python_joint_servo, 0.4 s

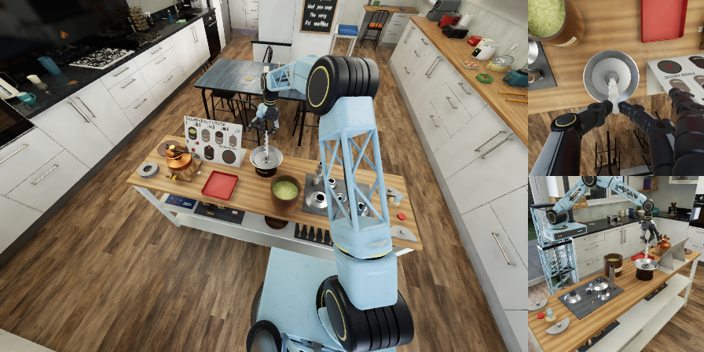R joints -21 47 11 72 -5 59 -48, 795 391 339, 2 7 -100, 19 98 8, 6, tips 0 -17 175, 30 96 176, 0 13 177, -30 95 176. Torso joints 711. Base. Camera 12 221 993, 58 14 -80, 23 -97 0
arm.servo_j([-0.364, 0.827, 0.186, 1.253, -0.092, 1.023, -0.846])
arm.gripper.move(0.006)
arm.move_thumb(0.000, -0.017, 0.175)
arm.move_index(0.030, 0.096, 0.176)
arm.move_middle(0.000, 0.013, 0.177)
arm.move_ring(-0.030, 0.095, 0.176)
torso.move(0.711)
base.move(0.000, 0.000, 0.000)

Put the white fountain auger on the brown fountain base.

arm.servo_j([-0.364, 0.839, 0.185, 1.265, -0.095, 1.000, -0.845])
arm.gripper.move(0.000)
arm.move_thumb(0.000, -0.005, 0.170)
arm.move_middle(0.000, -0.008, 0.168)
